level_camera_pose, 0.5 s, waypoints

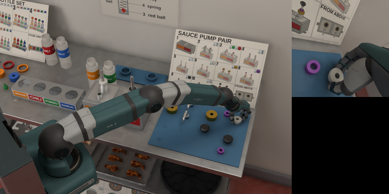R 365 1328 1163, 0 100 0, 89 0 46, 33, tips 15 19 124, 21 68 126, 5 67 126. Base. Camera 1350, -2 71 70, 100 3 0
R591832541500600500589500546033t500500500i500500500m500500500 B500500500

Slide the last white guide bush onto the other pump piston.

R591829541500600500589500546016t501509499i500493499m500498499
